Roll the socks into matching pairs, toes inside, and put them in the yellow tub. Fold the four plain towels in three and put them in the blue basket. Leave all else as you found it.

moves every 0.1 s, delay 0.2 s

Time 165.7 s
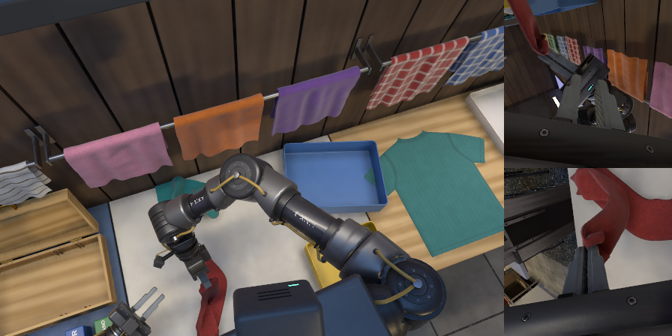C565 R468785288531579448459561568003e498692332 L436776282567499574431461562019e421755181

R487527521512500507500e501518494
R487528522512500507500e501517493
R487528522512499508500e503518494
R487527521513499508500e502517494
R487526521513499508500e502515494
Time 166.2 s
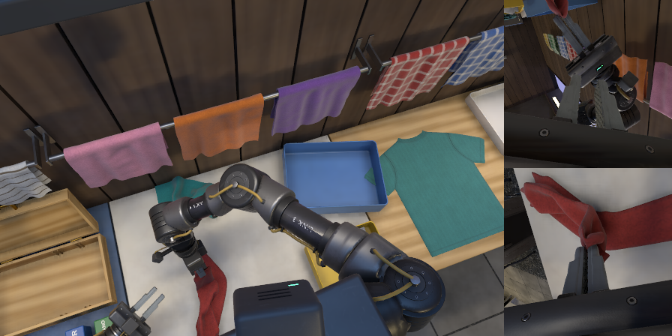C565 R462798298522590464453543577003e498700328 L436776282567499574431461562019e421755181

R487525520512499508500e502515494
R487523519511500508500e504516495
R488521518511500507500e504517494
R489520517510500506500e505517492
R490518515509499506500e504516493
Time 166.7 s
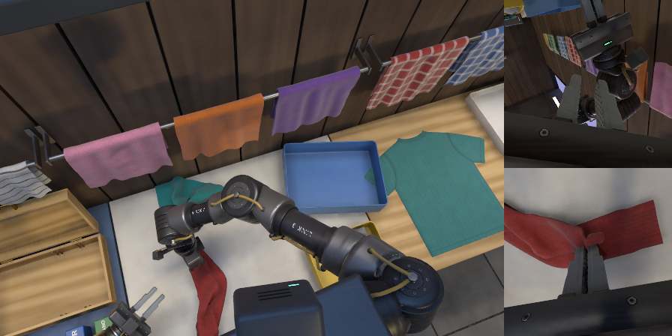C565 R455811309510598483447520583003e499708325 L436776282567499574431461562019e421755181

R491515513508500505500e504514493
R494512510506500504500e504511496
R496510508505500503500e503509496
R497505505
hold
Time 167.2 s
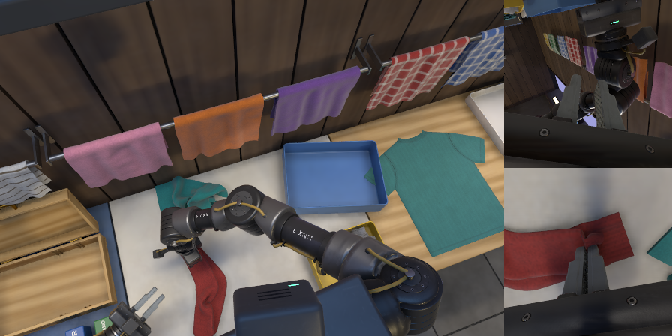C565 R451819316502600497446503584003e500716321 L436776282567499574431461562019e421755181

hold
hold
R500500500500500501514
R500501500500500500516
R500501500500500500500
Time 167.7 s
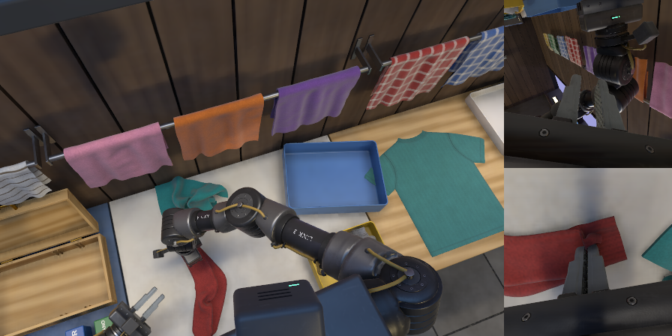C565 R450821317500600500446500584007e501717321 L436776282567499574431461562019e421755181

hold
hold
hold
R500499502498500501506
R499499503496500502515
R498500504494500503500
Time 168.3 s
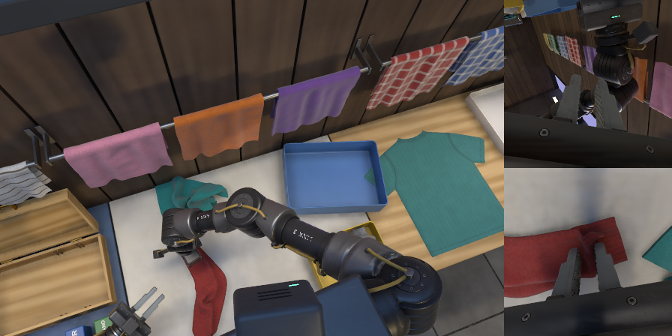C565 R450821317500600500446500584019e500717320 L436776282567499574431461562019e421755181

R497501504493500503504
R497500504494500502500
R498500503496500502500
R498501501
R500502501499500501500
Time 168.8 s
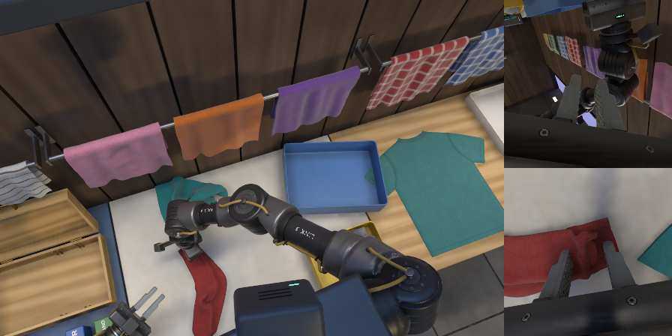C565 R449821319496599490446506584038e502717322 L436776282567500574431461562019e421755181

R500503500
R500504500
R500504499
R500503500
hold
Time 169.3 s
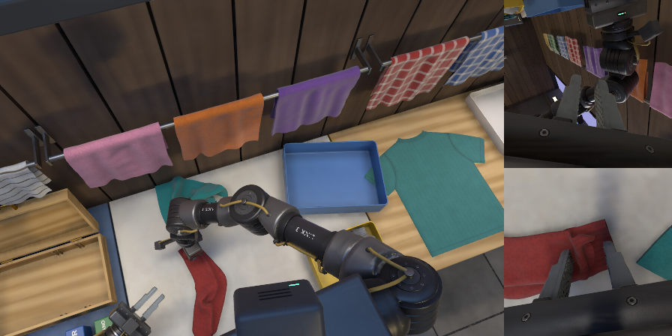C565 R449822319495599489446507584038e502718321 L436776282567499574431461562019e421755181

hold
hold
R501502499500500500497
R501502499499500500491
hold
R501502498499500499485
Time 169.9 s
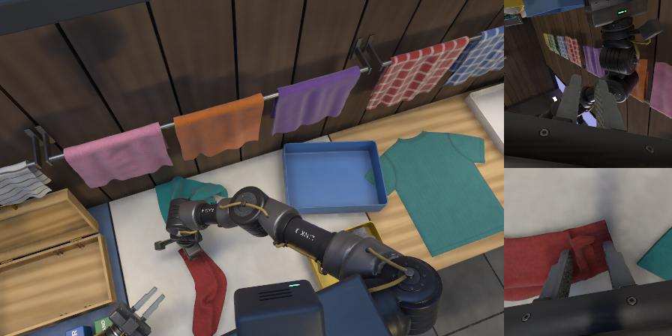C565 R449822319495599489446506584038e502718321 L436776282567499574431461562019e421755181

hold
R502502498500500499490
R502502498499500500490
R502502499499500500494
R502502499
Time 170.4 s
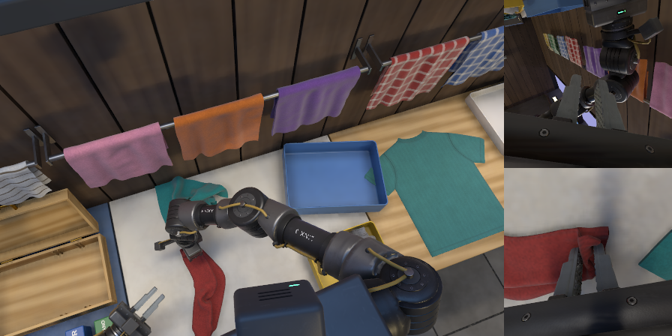C565 R449822318495599488446507584013e502718321 L436776282567499574431461562019e421755181

R502502499
hold
R502502499
hold
hold
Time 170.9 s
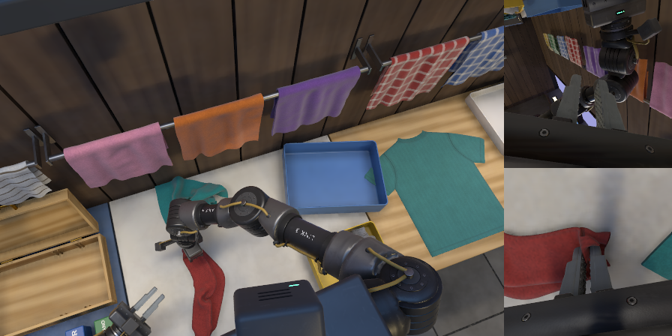C565 R449822318495599488446508584007e503718322 L436776282567499574431461562019e421755181

hold
hold
hold
R502502499
hold
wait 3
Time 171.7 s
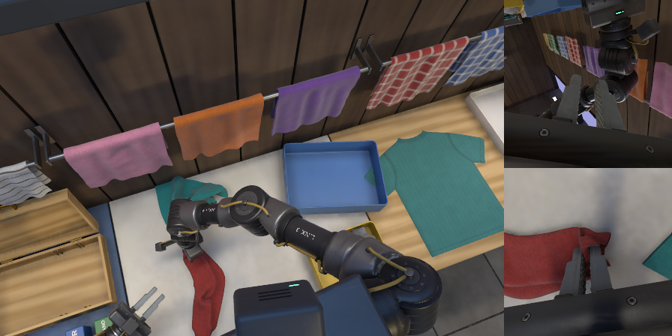C565 R449822318495599488446508584007e503718322 L436776282567499574431461562019e421755181

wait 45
R503498499
R505492498
R507484498500500501500
R509478497
R511473497500500502500
R511470496500500502500
R511468496500500502500
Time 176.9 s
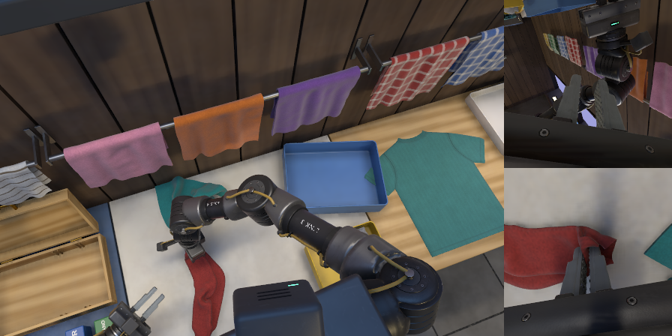C565 R452815317494599488445507584006e510715332 L436776282567499574431461562019e421755181

R510467496
R510468496500500501500e511482518
R509468496
R508468497
R507468497
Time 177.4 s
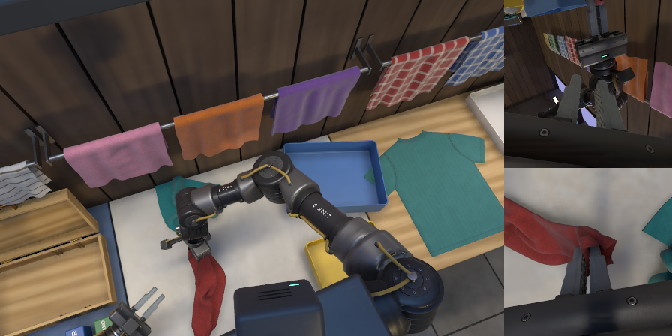C565 R457799315491599489445505584006e517706342 L436776282567499574431461562019e421755181

R507467496
R506464497500499499500e500471510
R507462497500498499500e498463510
R507461497e496456509
R507461497500498499500e499457508
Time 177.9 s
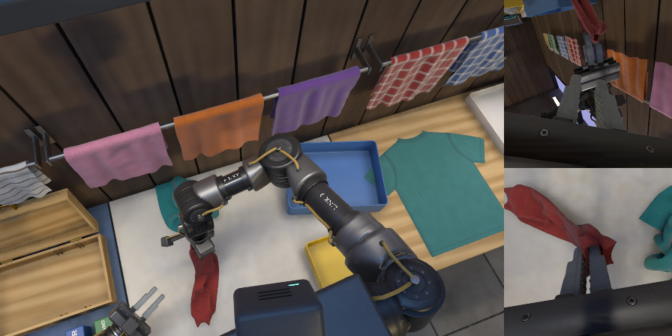C565 R461784313491599489445505584006e519698347 L436776282567499574431461562019e421755181

R507460497500498499500e500461506
R507459496500498499500e501457504
R506459496500498499500e500457503
R506459497500497499500e501460500
R506460497500497499500e503459499
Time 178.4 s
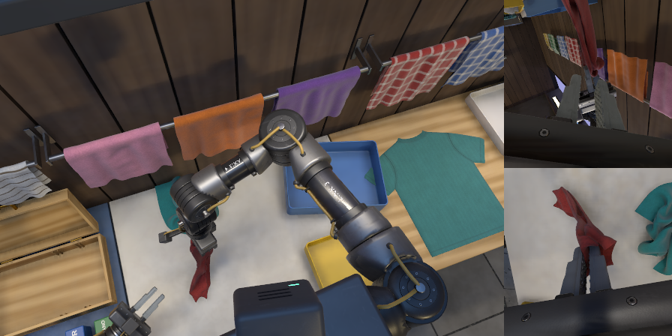C565 R464764312492599489443505582006e518677350 L436776282567499574431461562019e421755181

R506460498500497499500e503456497
R505461498500498499500e505460497
R504462498500497499500
R504465498
R503466499500497500500
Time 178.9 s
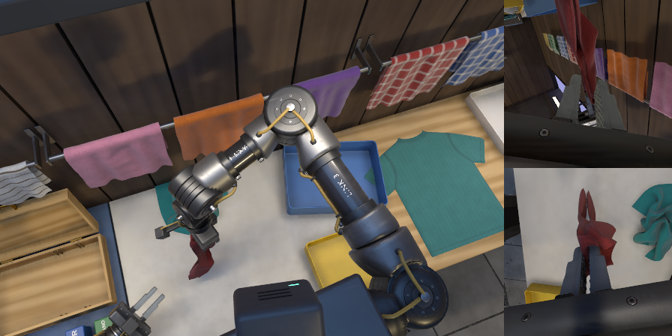C565 R467742310494599489439505579006e520653349 L436776282567499574431461562019e421756181

R503469499500497500500
R502472499500497499500e505472493
R501474499500498499500e504468490
R499475499500498500500e505471491
R498476499500497500500
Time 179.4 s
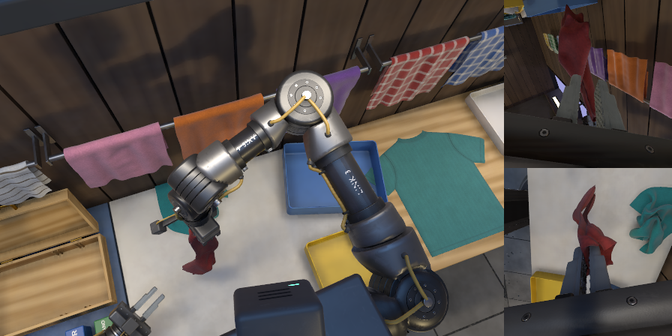C565 R468726310495599489435505576006e523640347 L437776282567499574431461562019e421756181

R498477500500497500500
R497479500500497500500
R496480500500497500500
R496483500500497500500
R496487499
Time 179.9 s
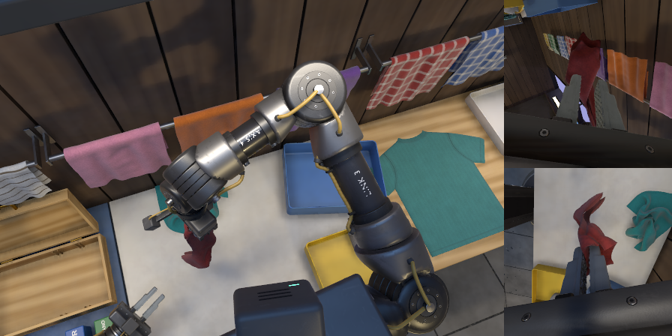C565 R468716309495599489432505573006e525632344 L436776282567499574431461562019e421755181

R497492499500498500500
R499496500
hold
hold
hold
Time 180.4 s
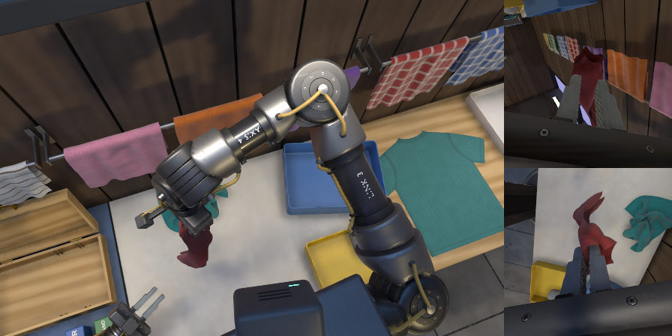C565 R466710309496599489429505570006e525628342 L436776282567499574431461562019e421755181

hold
hold
hold
hold
hold
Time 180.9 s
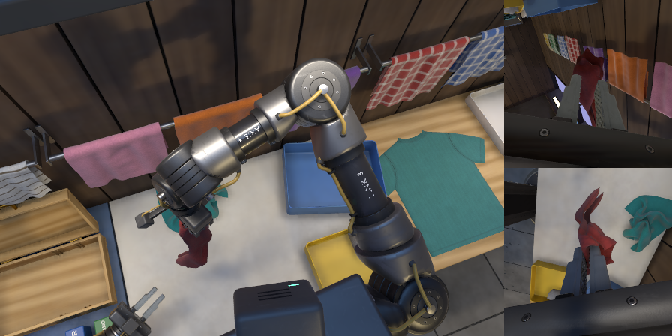C565 R466710309496599489429505570006e525628342 L436776282567499574431461562019e421755181

hold
hold
hold
hold
hold
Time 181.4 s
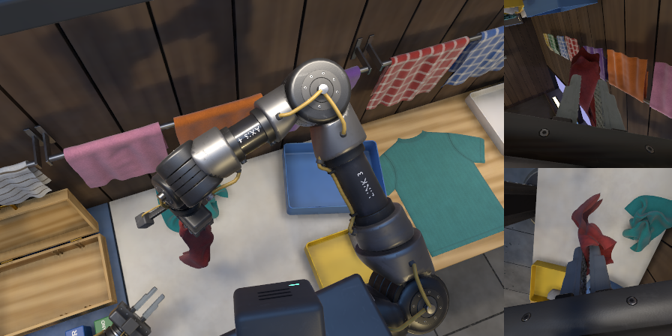C565 R466710309496599489429505570006e525628342 L436776282567499574431461562019e421755181

hold
hold
hold
hold
hold
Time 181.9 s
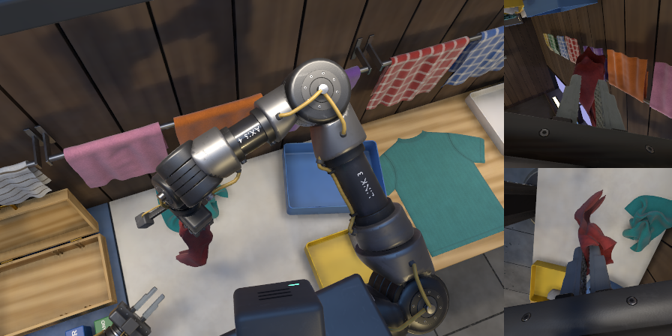C565 R466710309496599489429505570006e525628342 L436776282567499574431461562019e421755181

hold
hold
hold
hold
hold
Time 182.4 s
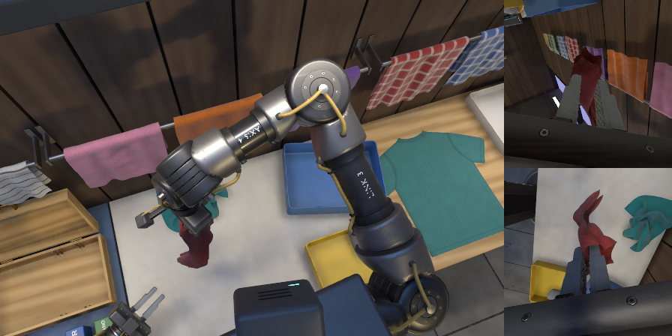C565 R466710309496599489429505570006e525628342 L436776282567499574431461562019e421755181

hold
hold
hold
hold
hold
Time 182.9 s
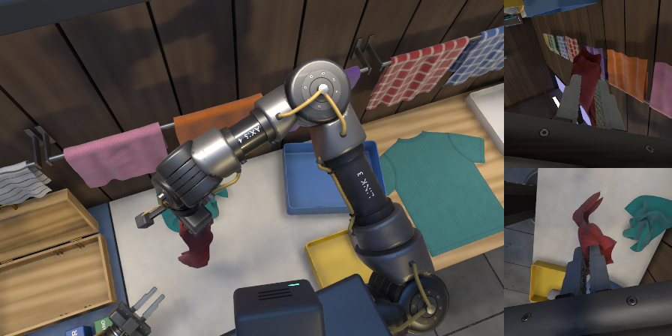C565 R466710309496599489429505570006e525628342 L436776282567499574431461562019e421755181

hold
hold
R500500501500498500500 L501500501500500501505
R500501501500497500500 L502499501500500502500
R500502502500495500500 L503499502499501503500
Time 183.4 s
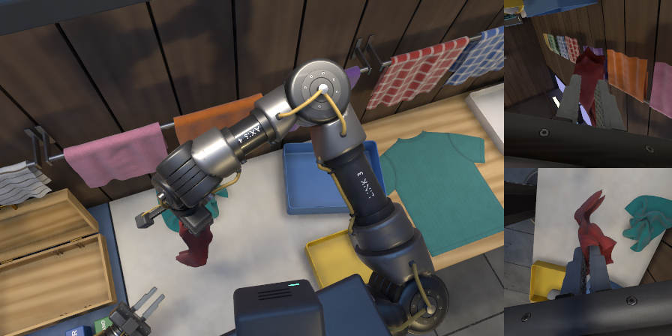C565 R466710309496599489429505570006e525628342 L436776282567500574432461562019e421755181

R500503502500493501500 L504499502499501504509
R500503503500491501500 L505499503499500504500
R501503504501490501500 L506498503499500505505
R501504504501489501500 L506498503499501505500
R501504504501488501500 L506498503498501506505
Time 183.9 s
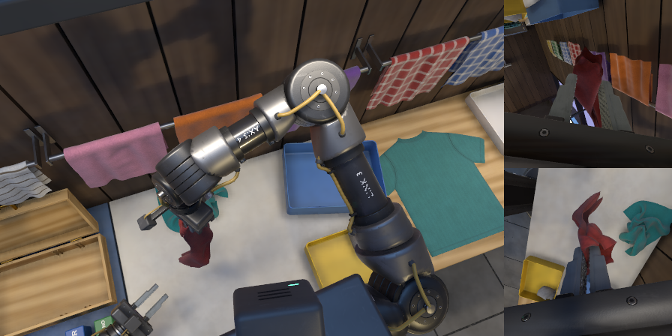C565 R466711311497599489420504560006e525629342 L439776284567505574435458563033e421755181

R500505505500487501500 L506498504498501506500
R500505505501486501500 L507497504499501506506
R500505506501486501500 L508497504499501506500
R501505506501486501500e500498499 L508498504498501507506
R501506505500485501500e501498499 L508498504498501507500
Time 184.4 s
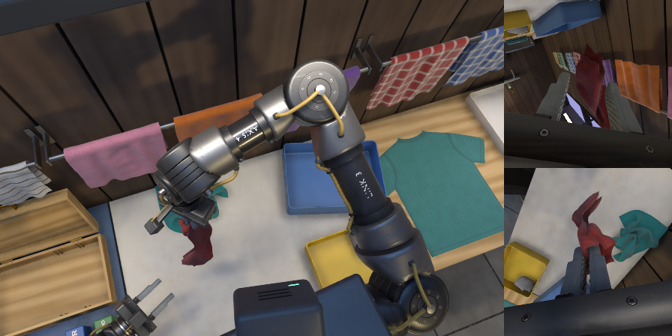C565 R466713313497599490410502543006e525629342 L442775285568513572440453565044e422756181

R501506505501485501500 L508497504499502507506
R501506506501485501500 L508497504499502506500
R500505506501485501500 L507498504498502506505
R500505505500485501500 L506498504498502506500
R500505505500485501500 L506498504499502506504
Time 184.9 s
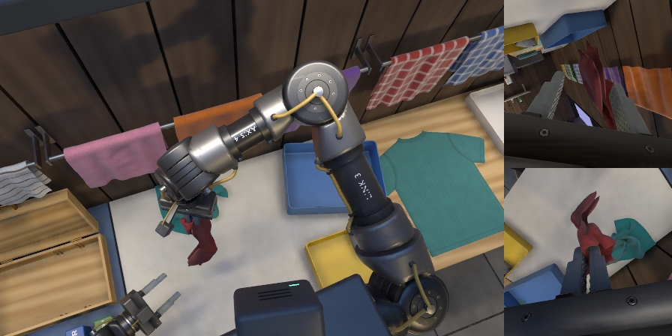C565 R466716316498600490402500518006e524629342 L446773287568523570447448568061e421756182

R501505505501486501500 L507498503499501505500
R501505505501487501500 L507498503498501505503
R501505504501488501500 L505498502498501505500
R500504504500489501500 L504498502499502504500
R500504504500490501500 L503499502500501503500
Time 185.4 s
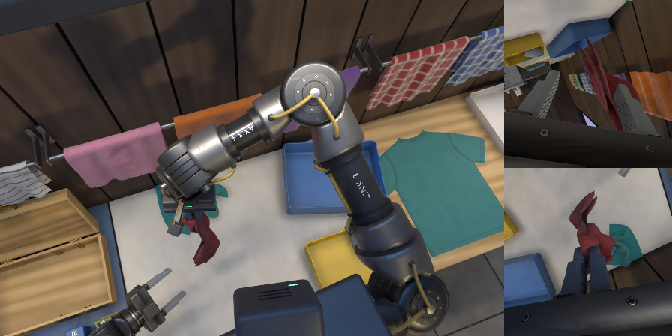C565 R466719318499600491400498494006e524629342 L449773289567531568454446570068e420757184

R500503504500491501500 L503499502500501502500e495498501
R500503503500492501500 Le494498500
R501502502500494500500 L501500500500500500505
R501501501500496500500 L500500499500500500500
R500500501501497500500
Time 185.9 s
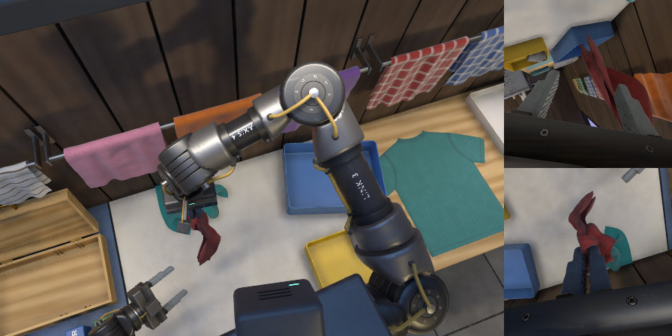C565 R466721320499600491403497478006e524630342 L450772290567534566458444572068e418756186

hold
L500500500500500500497
hold
hold
hold
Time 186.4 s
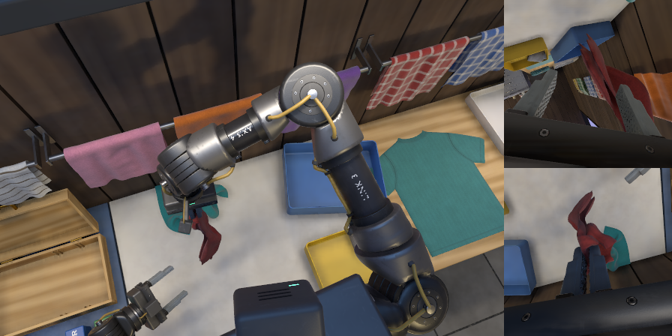C565 R466721320499600492403497474006e524630342 L450772290567534566458444571070e418756185

hold
hold
hold
hold
hold
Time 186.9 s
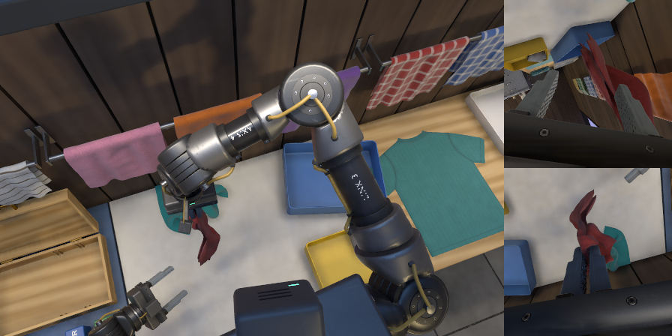C565 R466721320499600492403497475006e524630342 L450772290567534566458444571070e418756185

L502500502500500502503
L504501505500501504497
L506502507500502506500
L507503509500502507494
L509503511500503508500
L510503512500503509500e494503516
L510503512500503508500e494502517
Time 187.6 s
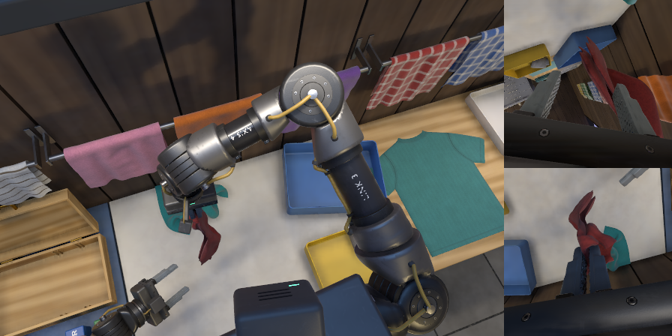C565 R466721320499600492403497475006e524630342 L452773292565539565463442572065e417758189

L510504512500502507497e498504517
L510504511500502506500e502505517
L510504511500501504500
L510504511500501502500
L511506511500500501497
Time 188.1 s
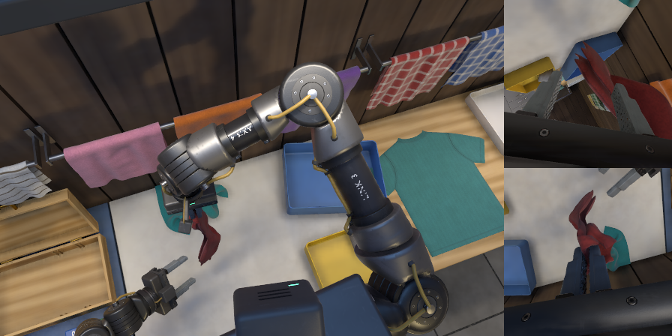C565 R466721320499600492403497475006e524630342 L457775298562547562474437574062e416760197

L511507512500500500507
L511509512
L512510512
L511510511
L511510510
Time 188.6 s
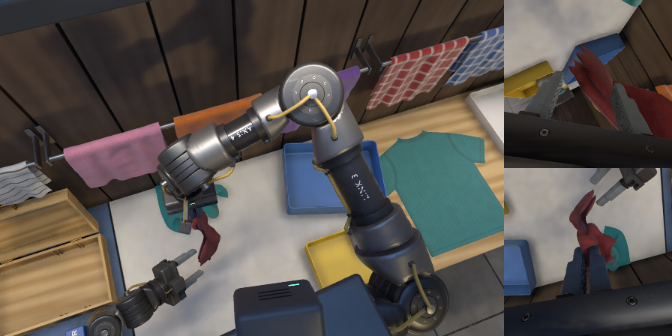C565 R466721320499600492403497475006e524630342 L463779305562548562476437574059e422763204

L509509509500500501497
L508508507
L506505506
L503503503
hold
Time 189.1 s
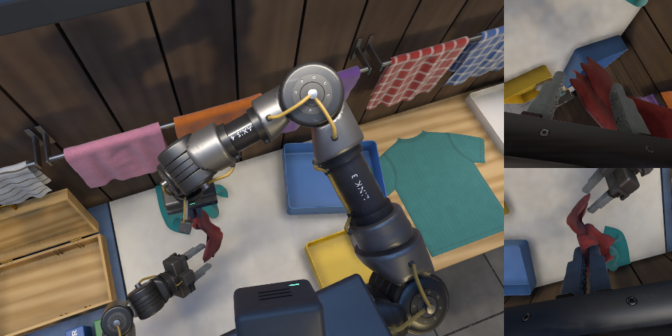C565 R466721320499600492403497475006e524630342 L467783309562549562476437574056e427764207

hold
hold
hold
hold
hold
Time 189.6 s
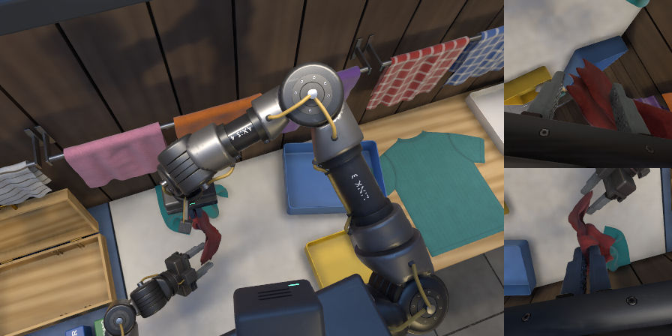C565 R466721320499600492403497475006e524630342 L468784310562549562476437574056e427765208

hold
L500500500500500500494
hold
hold
hold
L500500500500500500489
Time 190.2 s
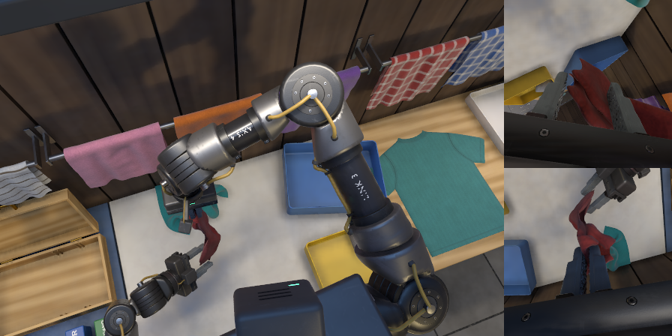C565 R466721320499600492403497475006e524630342 L468784310562549562476437574050e427765208

hold
hold
hold
L500500500500500500487
hold
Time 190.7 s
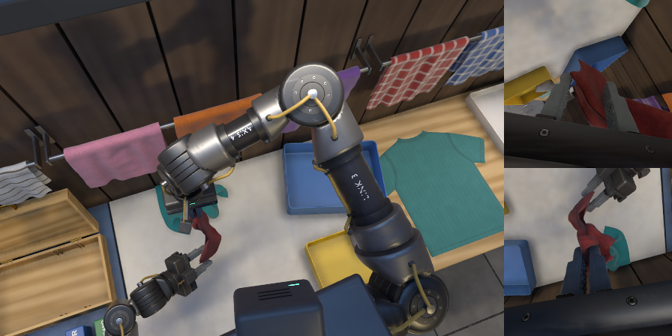C565 R466721320499600492403497475006e524630342 L468784310562549562476437574039e427765208

hold
hold
L501499500500500500490
L501499500500500500490
hold
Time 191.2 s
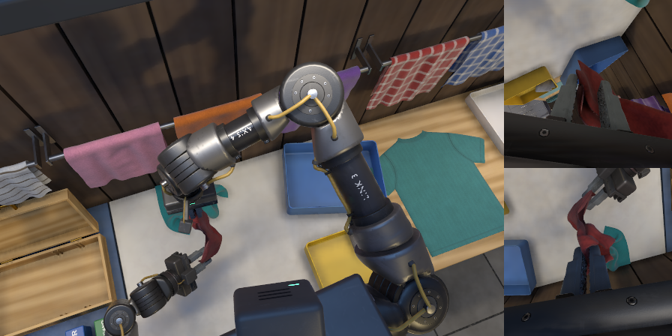C565 R466721320499600492403497475006e524630342 L468784310562549562476437574016e427765208

L500500500
L500500500500500500491
hold
hold
L500500500500500500497
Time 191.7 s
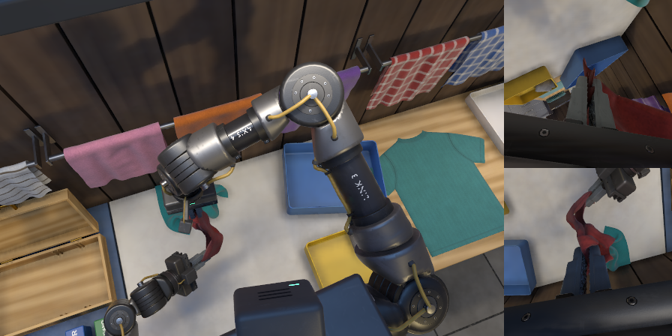C565 R466721320499600492403497475006e524630342 L468784310562549562476437574005e427765208

hold
L500500500500500500503
L500500500500500500495
hold
hold
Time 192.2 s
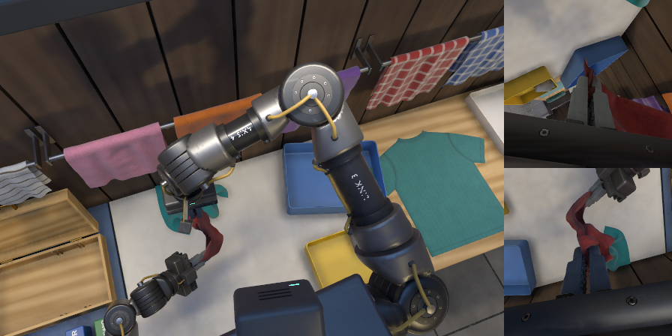C565 R466721320499600492403497475006e524630342 L468784310562549562476437574004e427765208

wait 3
R498502501499502500500 L500498499500500499500
R495505503498504500500 L500496498501500498500
R492507505498507500500 L499495498503500497500
R490509507498509499500 L499494498504500496500
R488510508497511499500 L500492497504500496500
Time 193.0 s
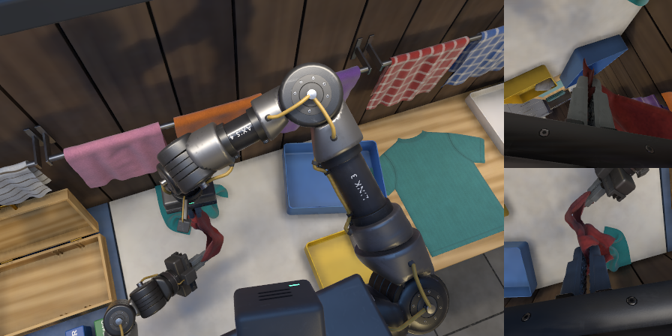C565 R466722321499600490403497477006e523631343 L468783310562548562476437573004e427765208

R487512508497512499500 L500491496505500495500
R487513509497513499500 L499489496505500494500
R487514509497513499500 L499489496506500494500
R488515508496513500500 L500488496506500494500
R489516506496513500500 L500487496507499493500
